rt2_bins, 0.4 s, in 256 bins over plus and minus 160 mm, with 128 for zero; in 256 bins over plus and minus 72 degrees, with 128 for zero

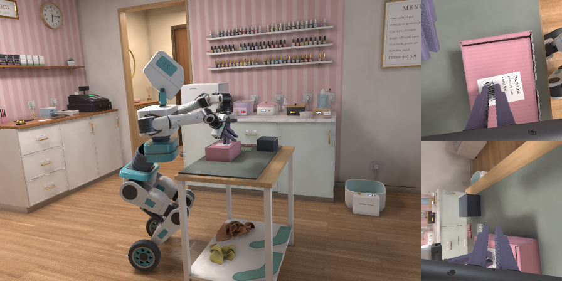R 526 -257 150, 49 64 -58, -36 -46 -81, 13. L 474 -142 103, 0 -11 -99, -96 29 -3, 13. Base. Camera 573 -2005 496, -10 97 -20, 99 9 -5

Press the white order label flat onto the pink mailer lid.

0 128 128 128 128 128 128 229 128 128 144 128 128 128 230 128 128 128
